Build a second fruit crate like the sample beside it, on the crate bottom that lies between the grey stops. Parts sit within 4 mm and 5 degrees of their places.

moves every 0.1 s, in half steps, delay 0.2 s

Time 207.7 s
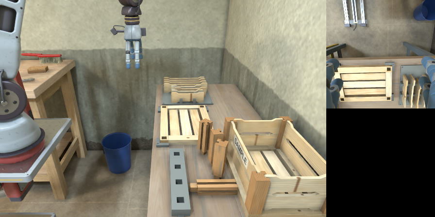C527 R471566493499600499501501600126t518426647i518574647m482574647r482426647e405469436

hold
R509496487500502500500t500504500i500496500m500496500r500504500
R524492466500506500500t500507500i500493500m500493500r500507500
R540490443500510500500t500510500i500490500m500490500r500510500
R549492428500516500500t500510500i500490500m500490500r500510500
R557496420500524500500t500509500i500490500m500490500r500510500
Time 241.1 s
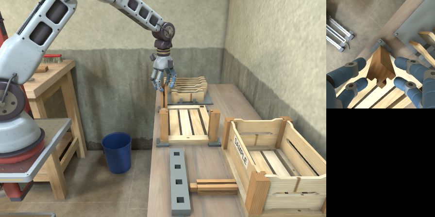C527 R502595502499600499573501568044t519470646i518530647m482530646r482470646e434490453

R522470408500532502500
R527492390500546500500
R526496388500554500500
R526500388500560500500
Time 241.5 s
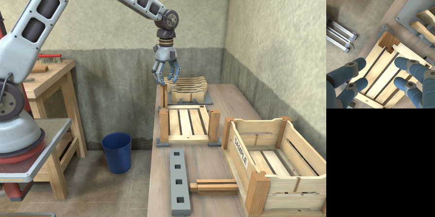C527 R506587486499600500586502552044t519470646i518530647m482530646r482470646e432484444

R526504388500562502500
R526502388500562500500
R528504388498560500500
R526504388498560500500
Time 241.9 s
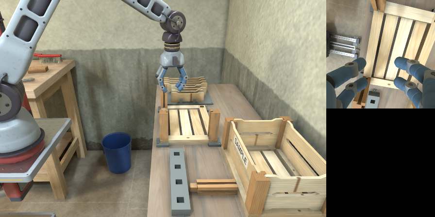C527 R510587466498600501599502517044t519470646i518530647m482530646r482470646e433482436

R526508388500562500500
R526508388500562500500
R526510388500562500500
R527512390500560500500
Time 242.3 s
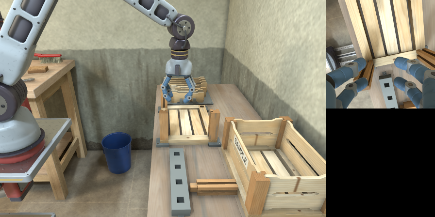C527 R516588440498600502595502468044t519470646i518530647m482530646r482470646e435481423

R527514390500560500500
R527516390498560500500
R526518388498562500500
R525520390500562500500
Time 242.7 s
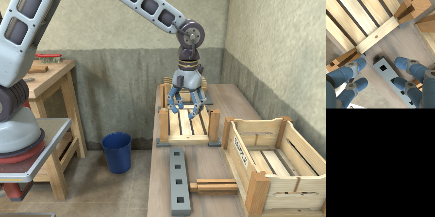C527 R520591420499600502577503436044t519470646i518530647m482530646r482470646e438482416

R525524390500562500500
R525528392500560500500
R525534394500560500500
R525544398500556500500
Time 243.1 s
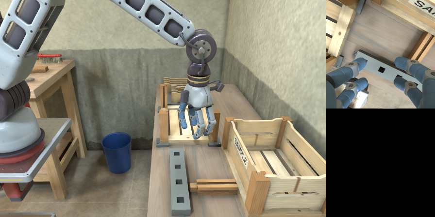C527 R526596395499600503537503407044t519470646i518530647m482530646r482470646e444487404

R522554406498548500500
R515560431498536500500
R511558457498522500500
R505538482500510500500
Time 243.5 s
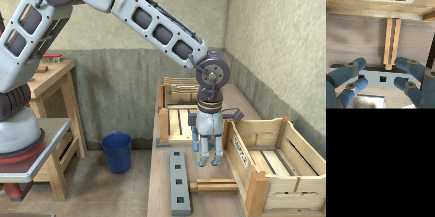C527 R530605378500600503506503400044t519470646i518530647m482530646r482470646e450493396

R502516494
hold
hold
R500526500496500500500
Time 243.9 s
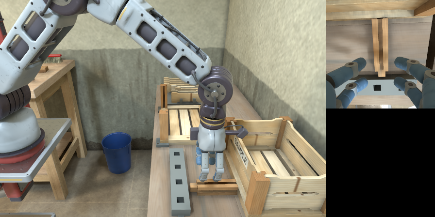C527 R530611374500600503499503400044t519470646i518530647m482530646r482470646e453498392

R500552502494498500500
R500568502
R500562500
R500554500498500500500
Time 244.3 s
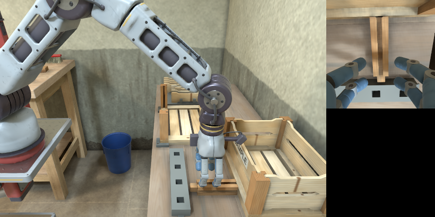C527 R530618374499600500500500400044t519470646i518530647m482530646r482470646e455500393

R500542500
R500522500
hold
hold
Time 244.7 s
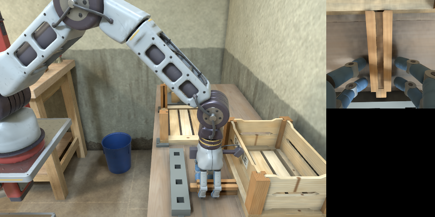C527 R530628374499600499500499400044t519470646i518530647m482530646r482470646e460506392

Rt500501500i500498500m500499500r500502500
Rt500505500i500495500m500495500r500505500
Ri500495500
Rt500505500i500495500m500495500r500505500
Rt500505500i500495500m500495500r500505500
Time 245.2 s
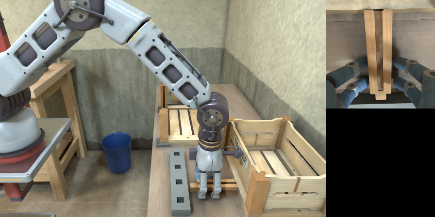C527 R530628374499600499500499400037t519474646i518526647m482526646r482474646e460506392

Rt500505500i500495500m500495500r500505500
Rt500505500i500495500m500495500r500505500
Rt500501500i500498500m500499500r500501500
Rt500506498i500490497m500491497r500509497
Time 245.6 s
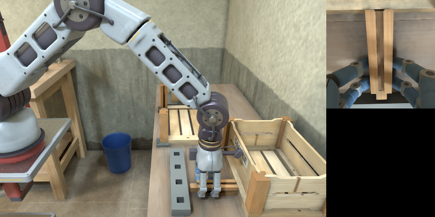C527 R530628374499600499500499400028t519478647i518523647m482522647r482478647e460506392

Rt500512495i500481493m500482493r500518493
R500498500t500517494i500476490m500477491r500523491
R500484500
R500468500500494500500
R502464496500470500500
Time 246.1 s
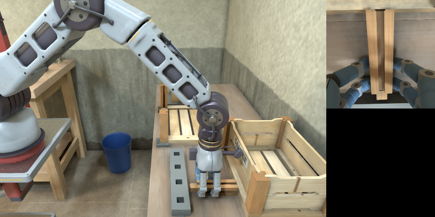C527 R530628374499600499500499400025t519480646i518521646m482521646r482480646e459505392

R503470490500444500500t500514494
R503484486500426500500
R505494486500418500500
R509500487500414500500
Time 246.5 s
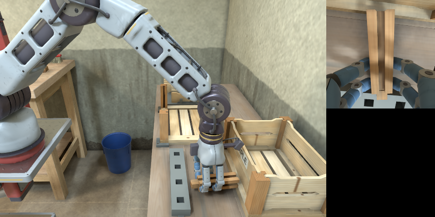C527 R531622373499600499519499402025t519480646i518521646m482521646r482480646e458503392

R511500487500412500500
R513502489498414500500
R514506493498414500500
R516514495500416500500
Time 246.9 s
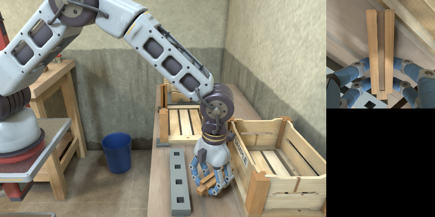C527 R532621370500600500571500429025t519480646i518521646m482521646r482480646e458504391

R516524497500420500500
R512532497500438500500
R508530501500458500500
R504520500500480500500
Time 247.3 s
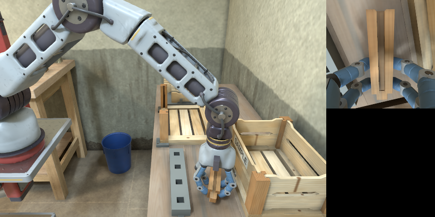C527 R535624369500600499598500480025t519480646i518521646m482521646r482480646e460507390

hold
R500500500
hold
Rt500511496i500483494m500484494r500516494
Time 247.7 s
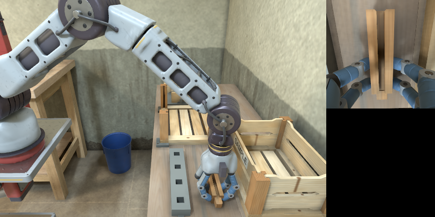C527 R536628369501600500600499499025t519480646i518521646m482521646r482480646e462510389

Rt500504499i500494499m500494499r500506499
Rt500499500i500501500m500501500r500499500
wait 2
Rt500499500i500501500m500501500r500500499
Rt500497500i500503500m500503500r500498500
Rt500493500i500507500m500507500r500493500
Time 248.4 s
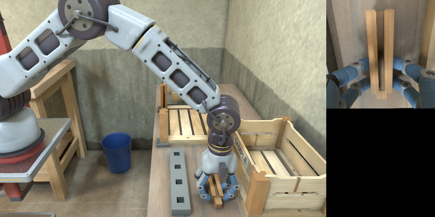C527 R536628369501600500600499499029t519478646i518523646m482523646r482478646e462510389

Ri500507500m500507500r500492500
Rm500505500r500494500
Ri500502500
hold
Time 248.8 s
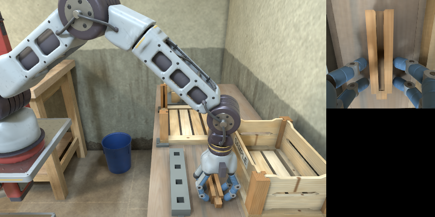C527 R536628369500600500600500499042t519471646i518529646m482529646r482471646e462510389

R500500502498500500500
R501498510492500501500
R499496520484500501500
R500494530474500500500
R501494538468500500500
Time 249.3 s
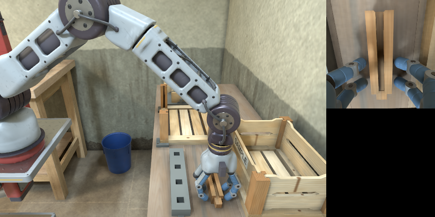C527 R536628370500600497600500499043t519471646i518530646m482530646r482470646e462510390

R501498542466500500500
R501502542466502502500
R501504540466502502500
R503504538468500500500
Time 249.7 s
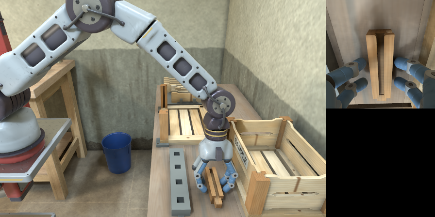C527 R536627377500597474600500499043t519471646i518530646m482530646r482470646e464508403

R502504530474500500500
R500504522480500499500
R499504512
Rt500499500
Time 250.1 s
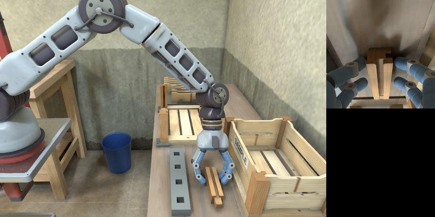C527 R537627382499590457600501498043t519471646i518530646m482530646r482470646e465510411

R500504500
hold
Rt500501500i500499500m500499500r500501500
Rt500504500i500496500m500495500r500504500
hold
Ri500496500m500495500r500504500
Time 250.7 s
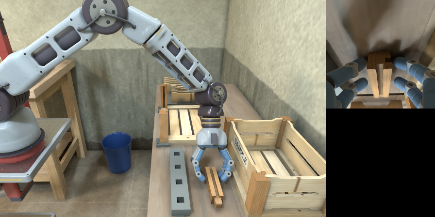C527 R537627384499588452600500498043t519470646i518529646m482530646r482470646e466511413

Rt500504500i500496500m500495500r500504500
Ri500496500m500496500r500504500
Rt500504500i500496500m500496500r500504500
Rt500504500i500496500m500495500r500504500
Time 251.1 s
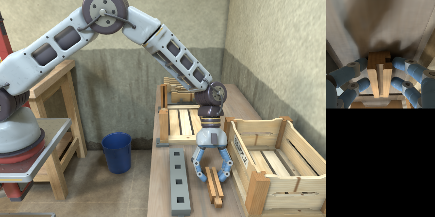C527 R537627384499588452600500499036t518474646i518526646m482524646r482474646e466511413

Rt500504500i500496500m500501500r500499500
Rt500499500i500496500m500501500
Rt500502499i500496499m500495498r500504499
Rt500509497i500488496m500485495r500514496
Rt500515495i500480493m500477492r500522493
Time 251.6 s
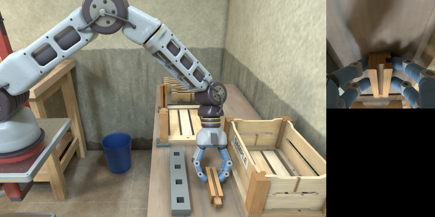C527 R537627384499588452600500499030t518477647i518523647m482523647r482476646e466511413

Rt500517494i500478491m500477491r500523491
R500500500i500479492
R500482500
R500458498t500513496i500483494m500481494r500519494
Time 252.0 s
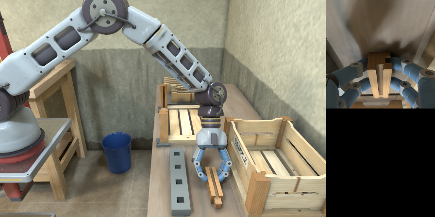C527 R537627384499588452600500498027t518478646i518520646m482520646r482478646e466511413

R500426498t500510497i500486495m500484495r500515495
R500408502498498502500
R501394514494482506500t500512496i500484494m500482493r500518494
R500396526491462513500t500514495i500482493m500479492r500520493
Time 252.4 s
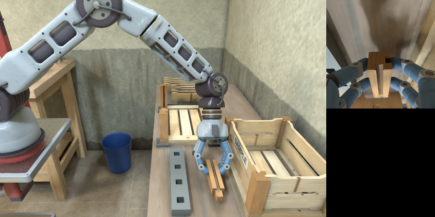C527 R537617384499588453600500499027t518478646i518521646m482521646r482478646e463507413

R501408544487442519500t500516494i500479492m500477491r500523491
R502426560482428523500
R503442570480422525500
R503452572478424526500
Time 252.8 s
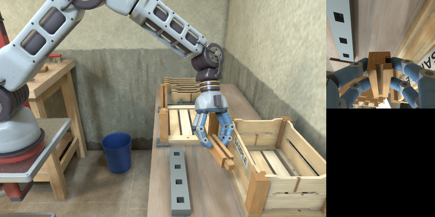C527 R537598390506585448595511528026t518478646i518520646m482520646r482478646e454496416

R503464574476426526500
R503468578474424526500
R503472578472424526500
R503476578470426526500
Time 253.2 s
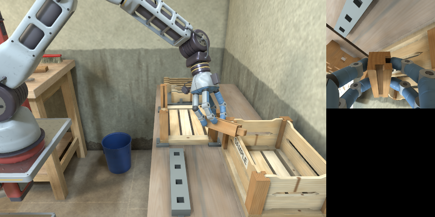C527 R539588405521578442564534569026t518478646i518520646m482520646r482478646e447490425

R501480580468428526500
R504484582468428526500
R504486582466428526500
R503488580464430525500
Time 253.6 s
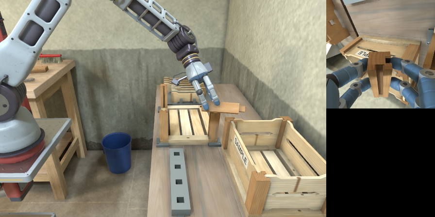C527 R540583421538571441515558580026t518478646i518520646m482520646r482478646e441487432

R501490580459430523500
R501494580459430523500
R504494582457432523500
R504496582455432521500
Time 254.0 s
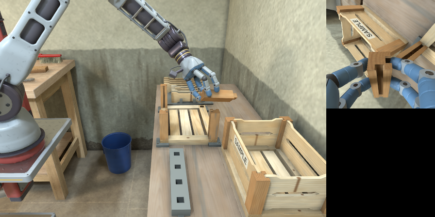C527 R541580439556564447462576552026t518478646i518520646m482520646r482478646e436486440

R504500582453432519500
R503502580453434519500
R503504580451434517500
R503504580449434516500
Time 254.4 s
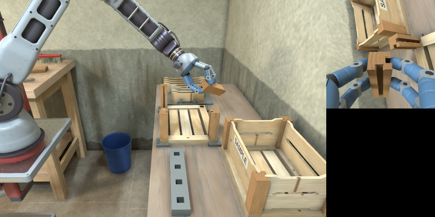C527 R543580454568558456438578508026t518478646i518520646m482520646r482478646e435486444

R503508580449436514500
R505512580447436512500
R503514578447436510500
R503516578444436508500
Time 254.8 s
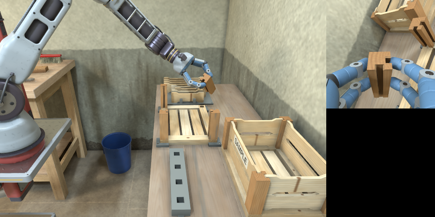C527 R544581473580553471441560447026t518478646i518520646m482520646r482478646e434488451

R505520578444438504500
R505526578444438502500
R505542580444442500500
R503554578448446500500
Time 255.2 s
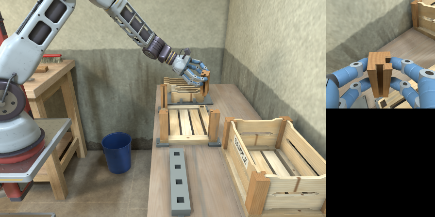C527 R546585489587549488471528409026t518478646i518520646m482520646r482478646e435492456

R504564558464462498500
R502556528480478499500
R501538510492490499500t500513496i500483494m500481493r500519493
Rt500510497i500487496m500484495r500516495
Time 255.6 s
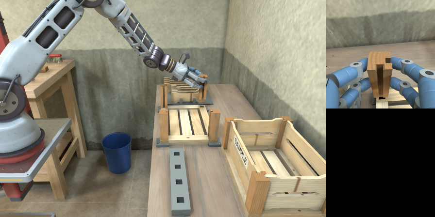C527 R547595501589546498497502400026t518478646i518520646m482520646r482478646e438498461

R500500500
hold
hold
R502502500500502502500
R506506500
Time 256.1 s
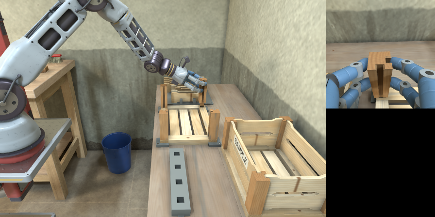C527 R547598502589546500500500400027t518478646i518521646m482521646r482478646e440501462

R506510500498502502500
R502512498
R500512500
R500512500
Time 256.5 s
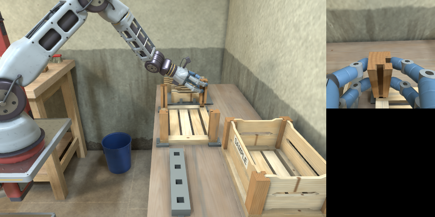C527 R548600502588547499499500400027t518478646i518521646m482521646r482478646e441502463

R500512500
R500510500
R500510500
R500510500
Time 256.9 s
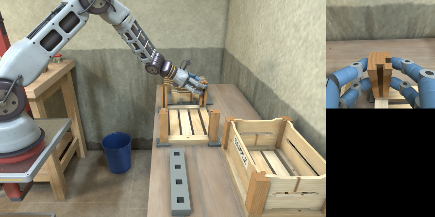C527 R548602502588547498499499400027t518478646i518521646m482521646r482478646e442503464

R500512500
R500512500
hold
hold
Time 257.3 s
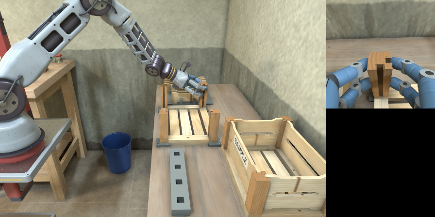C527 R548605502588547498499499400027t518478646i518521646m482521646r482478646e443505464

hold
Rt500505499i500493498m500491498r500508498
Rt500499500i500499500m500499500r500501500
Ri500501500m500501500r500499500
hold
Rt500500499i500501500m500501500r500499500
Rt500499500i500501500m500501500
Rt500495500i500505500m500505500r500495500
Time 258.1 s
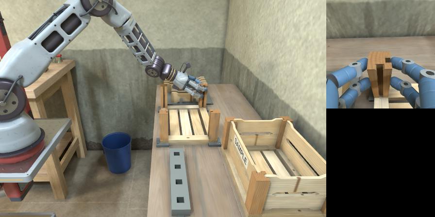C527 R548605502588547498499499400031t518476646i518523646m482523647r482476646e443505464

Rt500494501i500507500m500507500r500495500
hold
Rt500498500
Rr500499500
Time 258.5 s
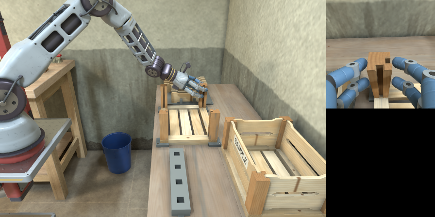C527 R548605502588547498499499400041t518471647i518528646m482528647r482472647e443505464

Rr500499500
R500486500
R500458500
R500426500
R500404496500502500500
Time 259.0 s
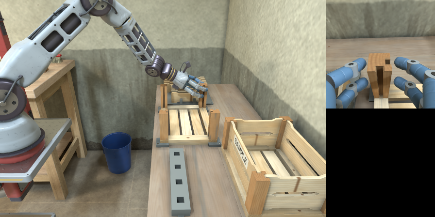C527 R548602502588547498499499400044t518470646i518530646m482530647r482470647e442503463

R494410476500518504500
R488440445501542512500
R483470425501564518500
R483488423503576520500
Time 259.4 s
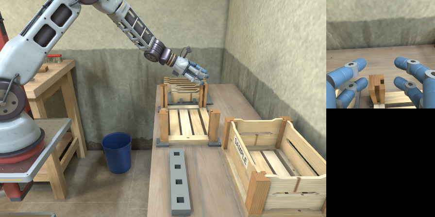C527 R547586498587549492491500400044t518470646i518530646m482530647r482470647e436495459

R483492431505582522500
R488496435509584521500
R488494435511584519500
R487496433513584517500
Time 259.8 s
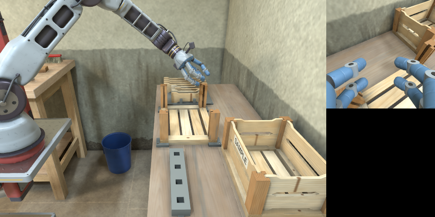C527 R543583482564561453442498418044t518470646i518530646m482530647r482470647e437497461

R489496431515586515500
R489496429519586513500
R489496429519584509500
R489496427520584505500
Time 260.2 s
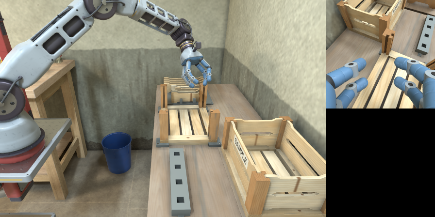C527 R538583467517574435405496470044t518470646i518530646m482530647r482470647e451510459

R489498429520584503500
R489496427520584501500
R487496427520582499500
R487496425520582495500
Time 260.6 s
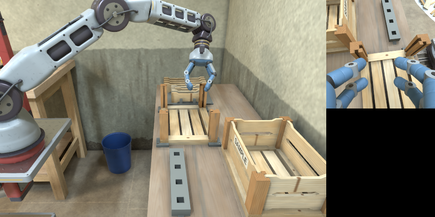C527 R535582455484582445402495520044t518470646i518530646m482530647r482470647e459515452

R485496425519582491500
R485498427517584489500
R483496427515584487500
R483498427513582483500
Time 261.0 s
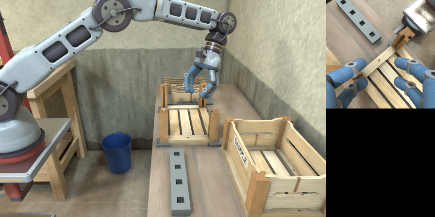C527 R531581439463590476434493575044t518470646i518530646m482530647r482470647e463511433

R481496427511582481500
R481498427509582481500
R481498429505582480500
R479498429501582480500
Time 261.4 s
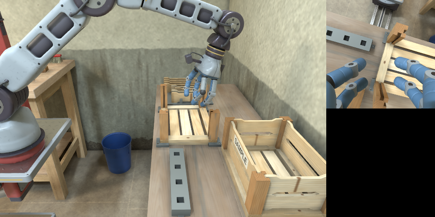C527 R527581427467594501478491597044t518470646i518530646m482530647r482470647e458501421

R479498431499582480500
R479500431495582480500
R477500429493582480500
R477500423489582481500
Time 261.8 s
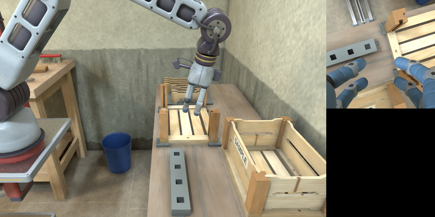C527 R524581413486598515534490593044t518470646i518530646m482530647r482470647e446488409

R477504423489574485500
R479510431489556489500
R484512447494534494500
R492506472
